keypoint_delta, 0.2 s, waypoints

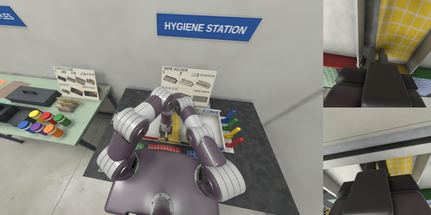R 57 843 525, 1 100 0, 99 -1 -15, 14. L 30 843 328, -1 100 0, 99 1 -16, 14. Base. Camera 866, 0 82 58, 100 0 0

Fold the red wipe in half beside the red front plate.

R497499501500500500500500500 L496499500500500500500499500
